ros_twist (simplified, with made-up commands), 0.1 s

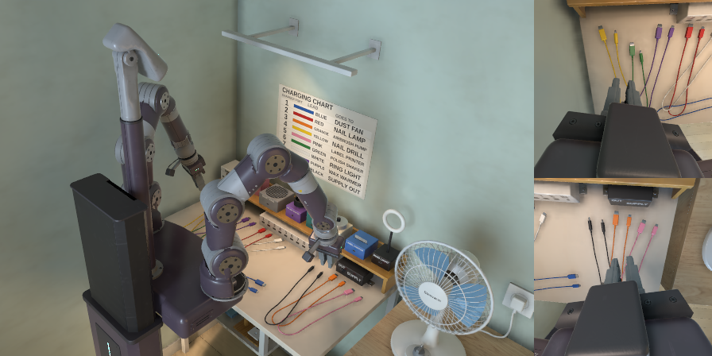R 385 -299 157, 32 8 -95, 24 -97 0, 14. L 386 299 159, 31 -7 -95, -24 -97 0, 14. Base. Camera -642 -956 1154, 64 57 -51, 69 -73 4

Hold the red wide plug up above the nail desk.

right_twist: {linear: {x: 0.000, y: 0.000, z: 0.000}, angular: {x: 0.00, y: 0.00, z: 0.00}}
right_gripper: {position: 0.014}
left_twist: {linear: {x: 0.000, y: 0.000, z: 0.000}, angular: {x: 0.00, y: 0.00, z: 0.00}}
left_gripper: {position: 0.014}
cmd_vel: {linear: {x: 0.000, y: 0.000}, angular: {z: 0.00}}
